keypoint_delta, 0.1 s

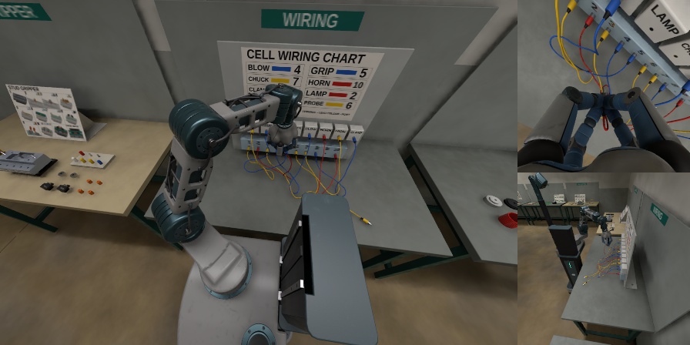R 96 519 544, 5 97 22, 97 1 -24, 6, tips 0 -10 154, 7 0 153, 0 15 156, -15 0 155. Base. Head -83 52. Camera 736, 0 78 62, 100 0 0

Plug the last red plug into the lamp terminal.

R500506514510484541495490535t500516490i476500482m500471479r530500479 B500500500
